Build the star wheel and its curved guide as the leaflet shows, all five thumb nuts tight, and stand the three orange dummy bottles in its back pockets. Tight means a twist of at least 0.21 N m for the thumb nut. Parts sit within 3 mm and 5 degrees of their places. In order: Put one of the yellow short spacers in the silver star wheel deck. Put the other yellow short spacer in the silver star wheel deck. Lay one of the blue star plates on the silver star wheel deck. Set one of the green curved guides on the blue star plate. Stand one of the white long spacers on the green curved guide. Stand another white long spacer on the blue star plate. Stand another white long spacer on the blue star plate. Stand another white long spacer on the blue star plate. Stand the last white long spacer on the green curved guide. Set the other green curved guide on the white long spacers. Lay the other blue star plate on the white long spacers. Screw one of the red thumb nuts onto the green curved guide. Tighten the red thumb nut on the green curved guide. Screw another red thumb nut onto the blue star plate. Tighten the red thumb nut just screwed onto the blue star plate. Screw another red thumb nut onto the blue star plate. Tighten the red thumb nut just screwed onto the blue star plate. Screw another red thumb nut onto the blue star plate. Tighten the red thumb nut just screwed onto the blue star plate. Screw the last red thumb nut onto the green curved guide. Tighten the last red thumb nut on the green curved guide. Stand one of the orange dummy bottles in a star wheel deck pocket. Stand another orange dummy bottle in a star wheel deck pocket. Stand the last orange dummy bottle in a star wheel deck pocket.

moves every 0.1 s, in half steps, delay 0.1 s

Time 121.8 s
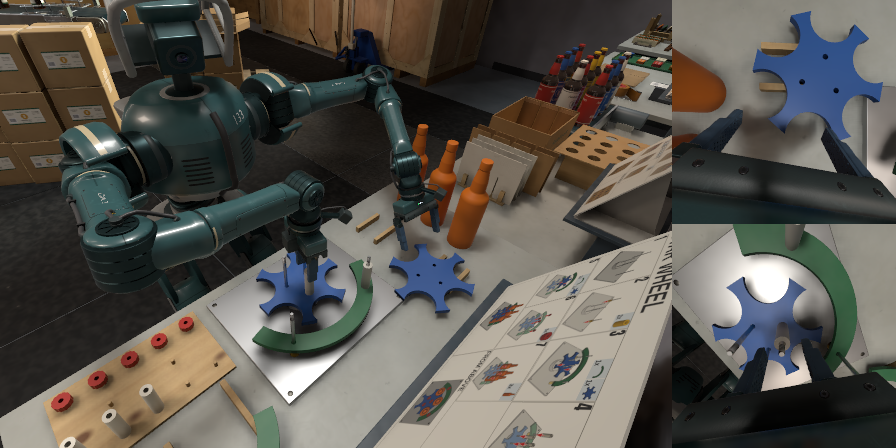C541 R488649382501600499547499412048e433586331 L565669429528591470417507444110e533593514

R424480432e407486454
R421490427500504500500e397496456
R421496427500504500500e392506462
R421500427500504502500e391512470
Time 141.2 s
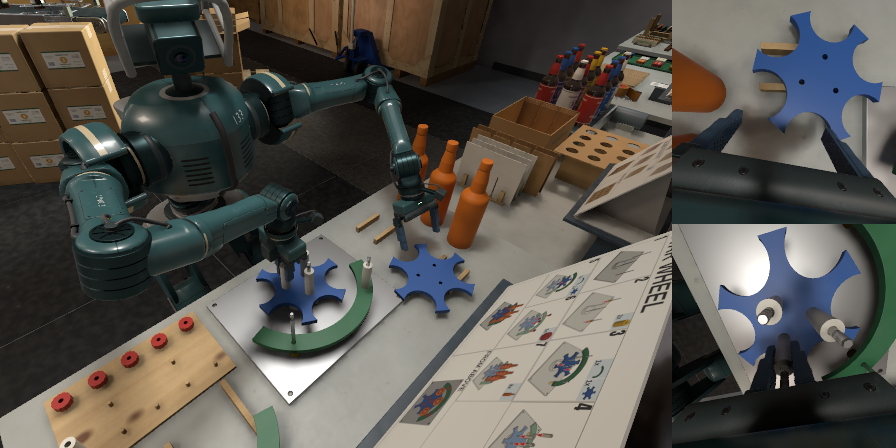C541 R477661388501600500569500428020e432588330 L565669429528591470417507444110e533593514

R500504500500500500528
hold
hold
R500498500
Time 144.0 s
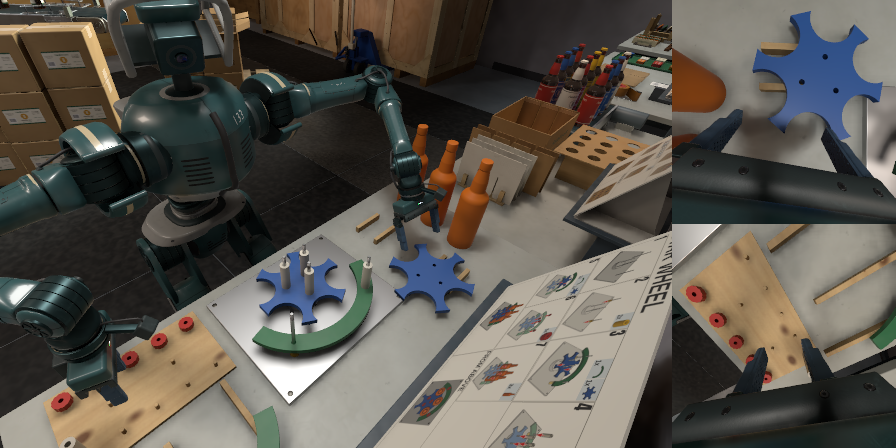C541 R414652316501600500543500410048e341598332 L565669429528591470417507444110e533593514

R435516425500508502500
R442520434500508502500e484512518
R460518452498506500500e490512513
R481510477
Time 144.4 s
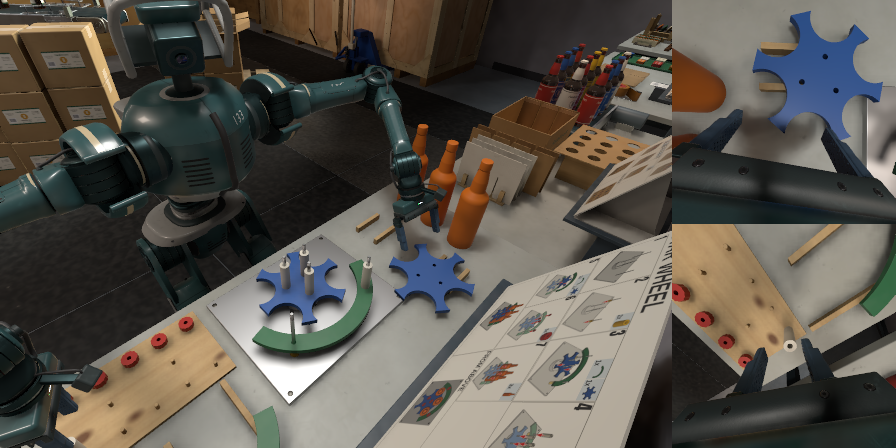C541 R400656301500600500537500407048e335601337 L565669429528591470417507444110e533593514

hold
hold
hold
hold
hold
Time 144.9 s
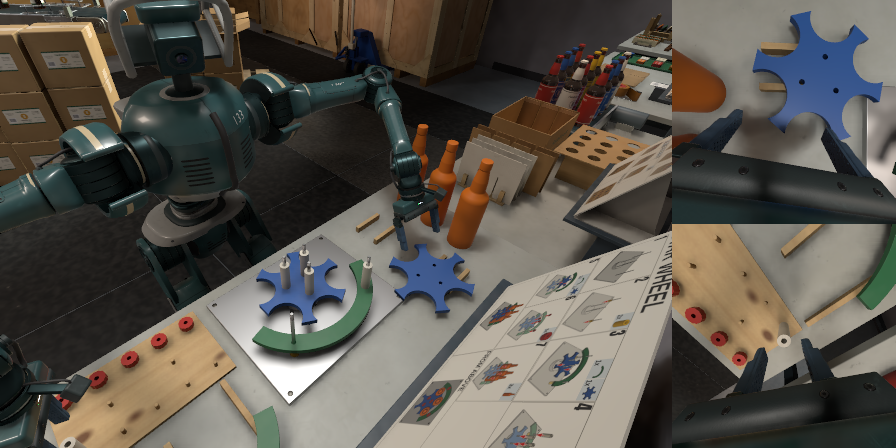C541 R399656299501600500537499407048e334601338 L565669429528591470417507444110e533593514

R502498500
hold
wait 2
R500526500
R500552500
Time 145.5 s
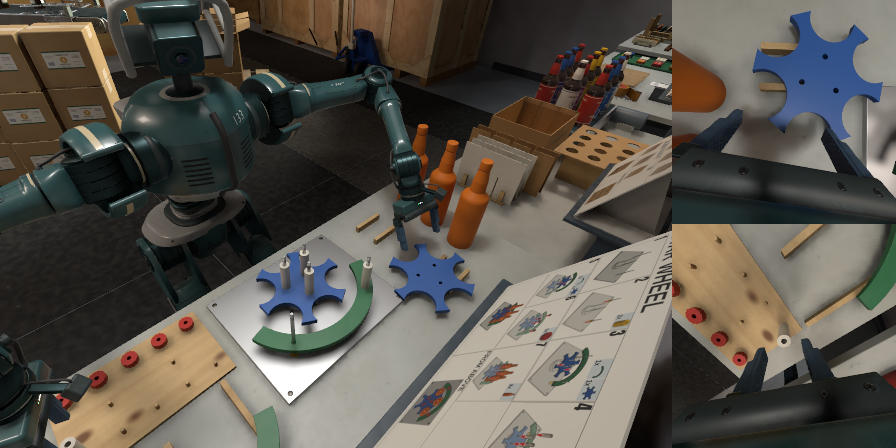C541 R399656299501600500537499407048e334601338 L565669429528591470417507444110e533593514

R500566500
R500564500
R500548502
R498528500
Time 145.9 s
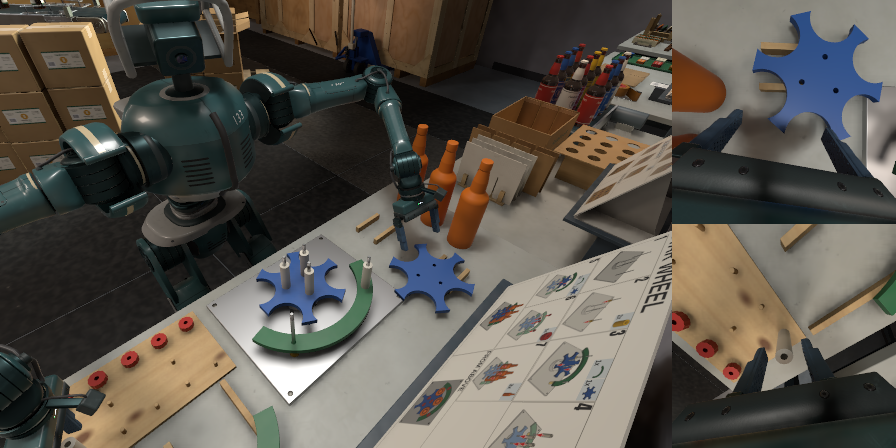C541 R399669299501600500537500407048e335601337 L565669429528591470417507444110e533593514

R500512500
hold
hold
hold
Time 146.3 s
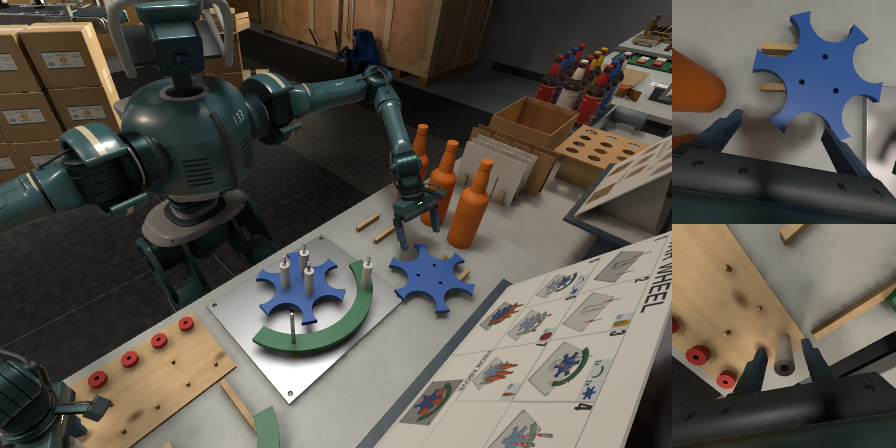C541 R399672299501600499537499407048e336601337 L565669429528591470417507444110e533593514

R500500500500500500460
R500500500500500500460
R500500500500500500460
R500500500500500500467
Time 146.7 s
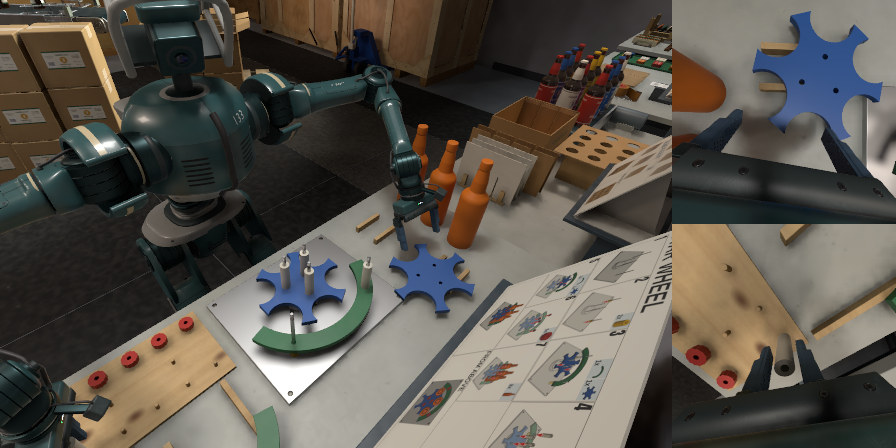C541 R399672299501600499537499407028e336601337 L565669429528591470417507444110e533593514

hold
hold
R502486502
R507458505500502500500
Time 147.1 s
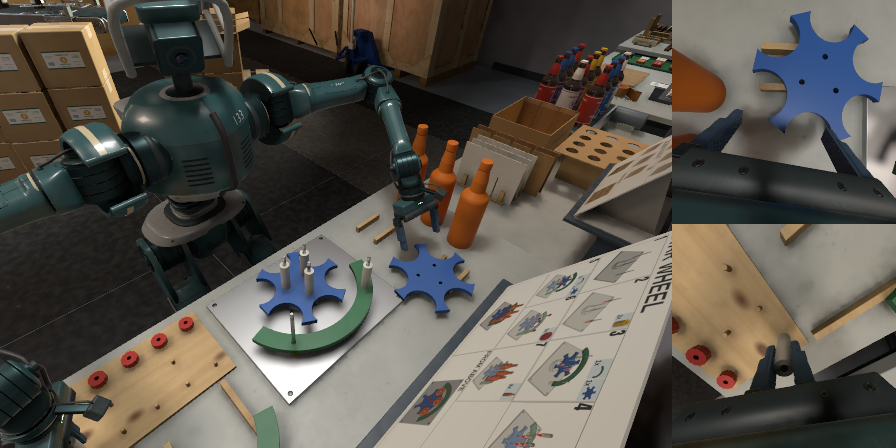C541 R399672299501600500537499407020e336601337 L565669429528591470417507444110e533593514

R528442516
R558442534502502500500
R577448546502504502500
R586452552500504500500
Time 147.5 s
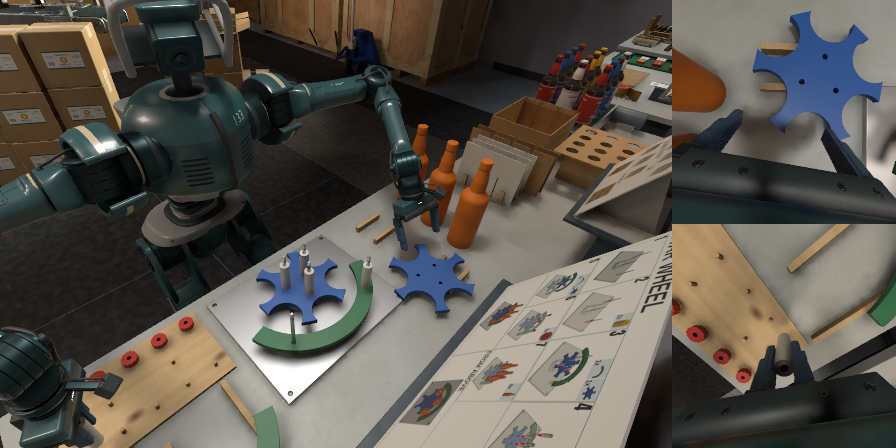C541 R405662303501600500536499407020e338600335 L565669429528591470417507444110e533593514

R586456552500504500500
R586458552500504500500e566470460
R588460552500504498500e573462463
R588462552500504498500
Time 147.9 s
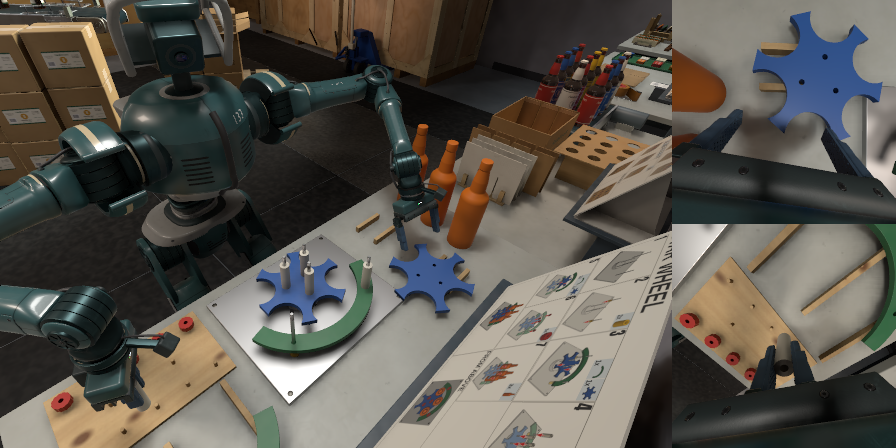C541 R426651315500600499532499405020e350596326 L565669429528591470417507444110e533592514

R588464554
R588464554502504500500
R588466554
R588466554500504498500e596466488
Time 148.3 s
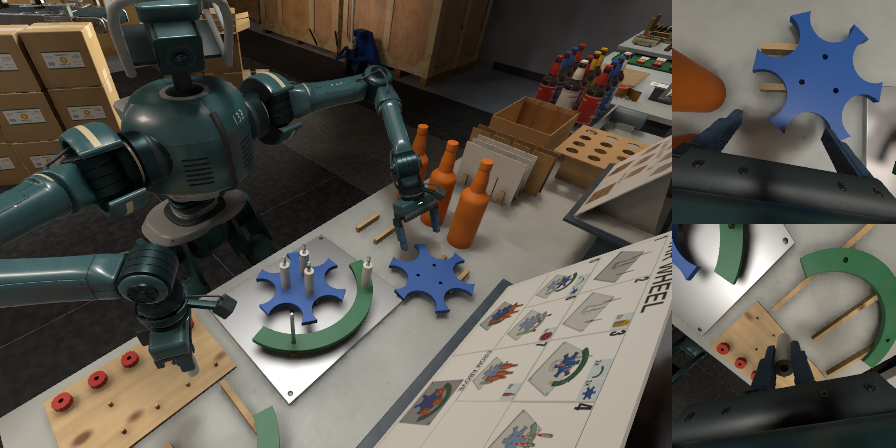C541 R445643327500600500529500404020e368588320 L565669429528591470417507444110e533593514

R590466554500504498500e597462497
R590466552500504498500
R590468552500504500500
R590470554500504500500
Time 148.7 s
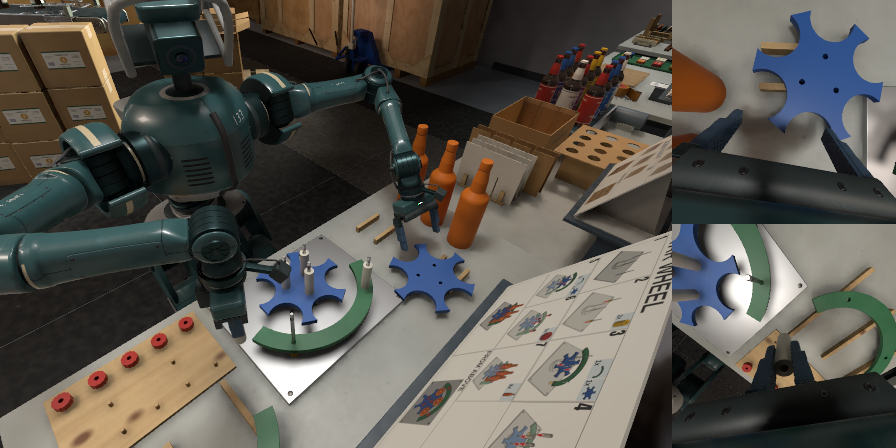C541 R462637337500600500527500404020e390580318 L565669429528591470417507444110e533593514

R586478554
R580484549500502498500
R558492534500502498500e560488522
R526498516e525490511
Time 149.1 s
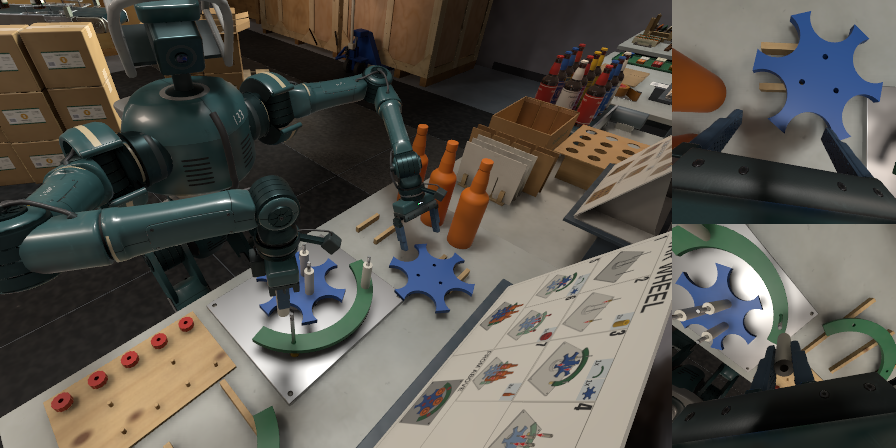C541 R483631349500600500525500403020e411576323 L565669429528591470417507444110e533593514

hold
hold
hold
hold
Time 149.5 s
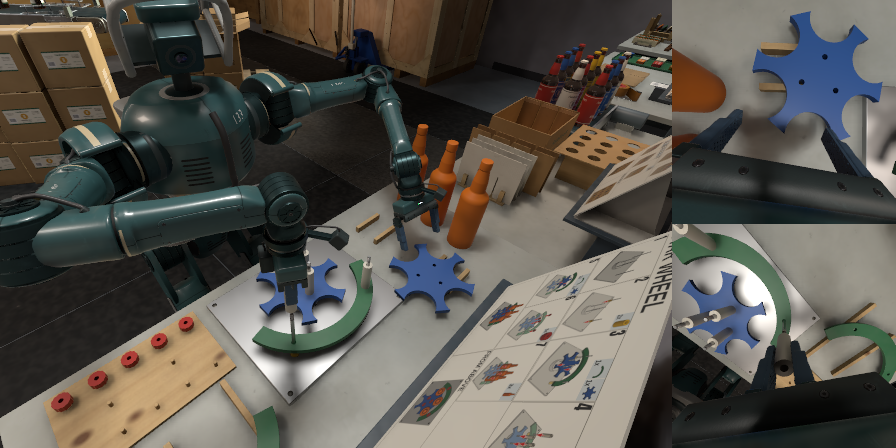C541 R484631350501600500524500403020e414575324 L565669429528591470417507444110e533593514

R500510500
R500518500
R500520500
R500516500
R500516500
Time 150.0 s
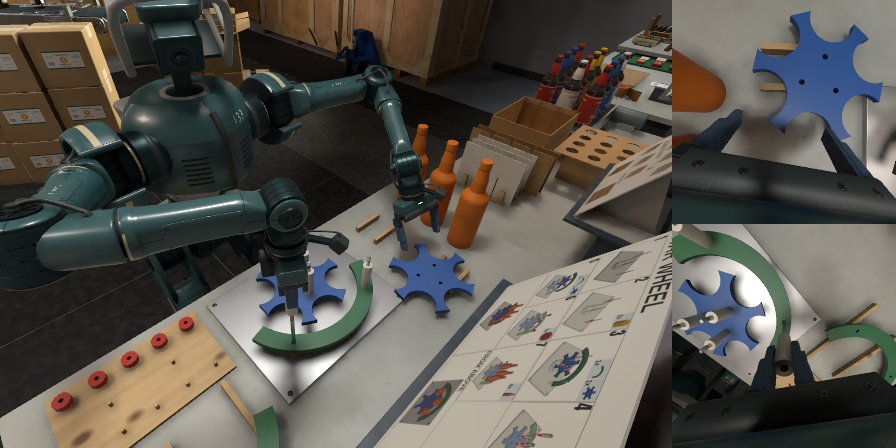C541 R485634350501600500524500403020e414576324 L565669429528591470417507444110e533593514

R500516500
R500512500
hold
hold
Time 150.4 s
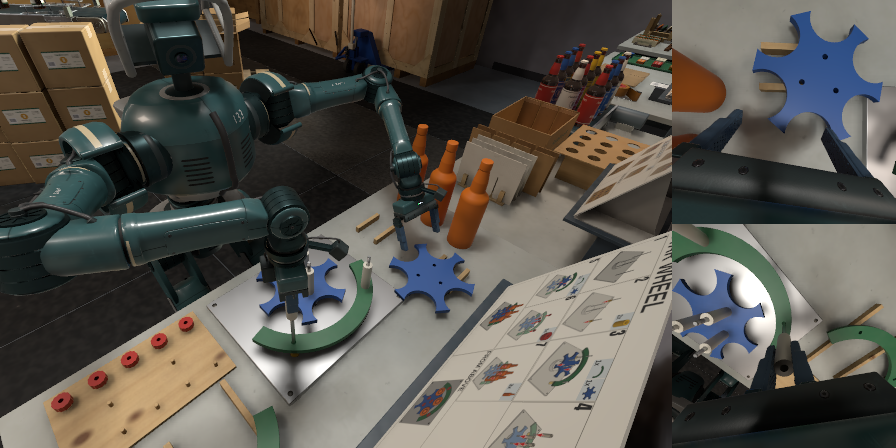C541 R485637350500600500524500403020e414578324 L565669429528591470417507444110e533593514

hold
R500514500
R500534500
R498558500
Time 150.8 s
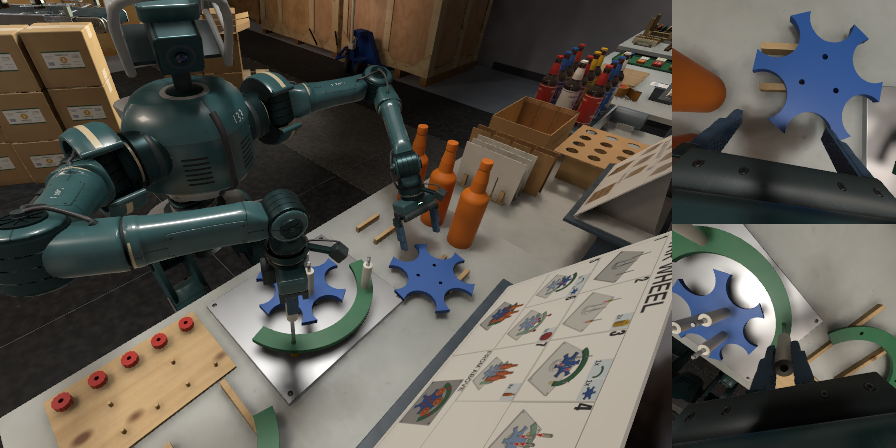C541 R485640350500600500524500403020e414578323 L565669429528591470417507444110e533593514

R500572500
R500580500
R500578500
R500556500
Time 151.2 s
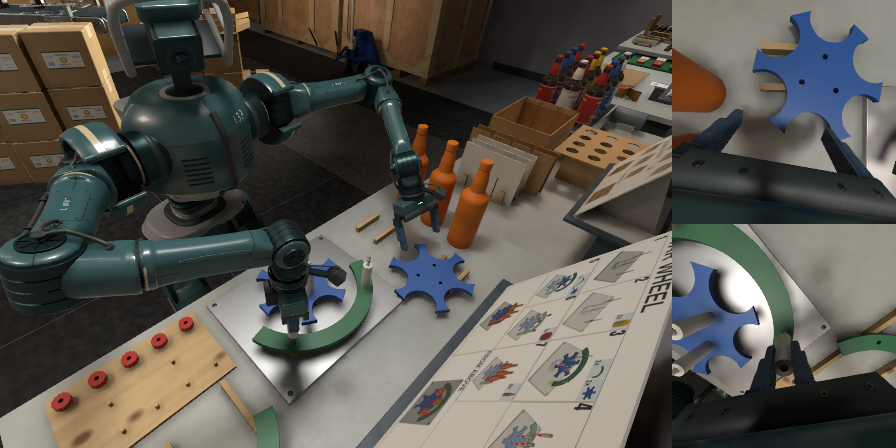C541 R484655350500600500524500403020e416585322 L565669429528591470417507444110e533593514

R500530500
R500512500
hold
hold
R500502500500500500540
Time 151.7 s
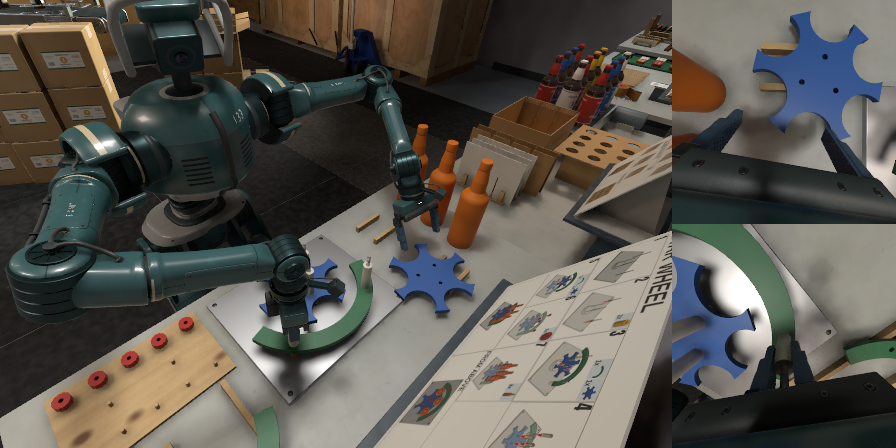C541 R484661350500600500524500403020e417589322 L565669429528591470417507444110e533593514

hold
hold
hold
hold
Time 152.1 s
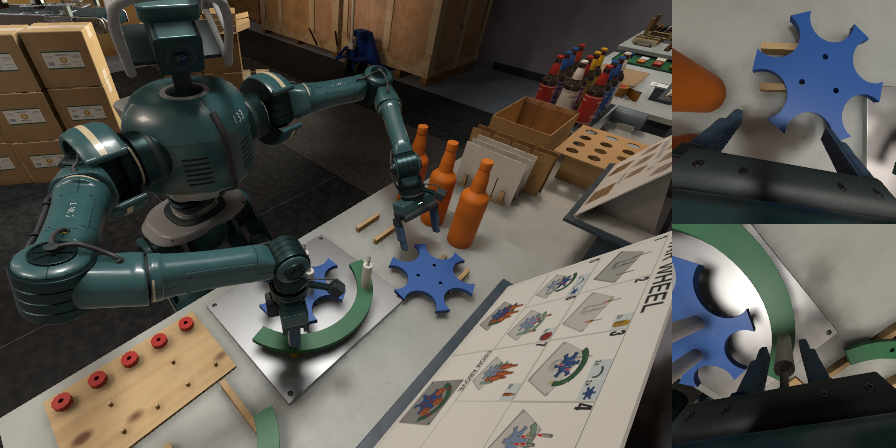C541 R484662350500600500524500403045e417589322 L565669429528591470417507444110e533593514

hold
hold
hold
R500484500
R500454500e492472501
